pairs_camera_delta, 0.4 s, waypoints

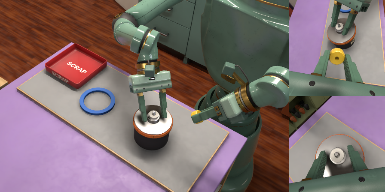R 28 55 959, 13 98 13, -96 15 -24, 47. L 145 52 877, -71 35 61, 57 -23 79, 32. Base. Camera 847, 6 -68 -73

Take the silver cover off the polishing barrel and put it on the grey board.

R: position x=+0 y=+0 z=+0 grip=-47 | L: position x=+0 y=+0 z=+0 grip=-10 | base forward=+0 left=+0 turn_left=+0.0
